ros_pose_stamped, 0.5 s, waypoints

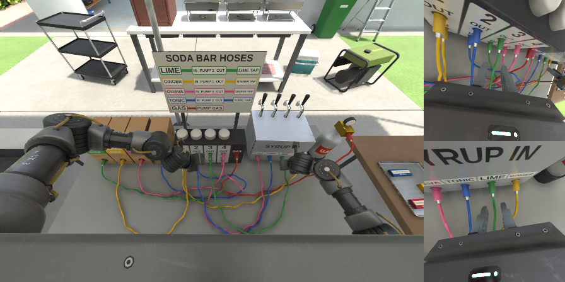R 495 -388 102, 44 -20 -87, 3 -97 24, 28. L 469 50 170, 39 -39 -83, -2 -91 42, 28. Base. Head 0 54. Camera 122 0 823, 58 0 -81, 0 -100 0
right_pose: {position: {x: 0.4946, y: -0.3878, z: 0.1024}, orientation: {x: 0.967, y: 0.041, z: 0.224, w: 0.112}}
right_gripper: {position: 0.0284}
left_pose: {position: {x: 0.4686, y: 0.0496, z: 0.1695}, orientation: {x: 0.957, y: 0.033, z: 0.195, w: 0.213}}
left_gripper: {position: 0.0284}
base: {forward: 0.0000, left: 0.0000, turn_left: 0.000}
head: {pan: 0.003, tilt: 0.948}

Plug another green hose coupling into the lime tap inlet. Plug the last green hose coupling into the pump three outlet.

right_pose: {position: {x: 0.4406, y: -0.3879, z: 0.1684}, orientation: {x: 0.938, y: 0.167, z: 0.279, w: 0.121}}
left_pose: {position: {x: 0.4144, y: 0.1274, z: 0.2255}, orientation: {x: 0.955, y: 0.000, z: 0.172, w: 0.243}}
base: {forward: 0.0009, left: 0.0000, turn_left: 0.001}
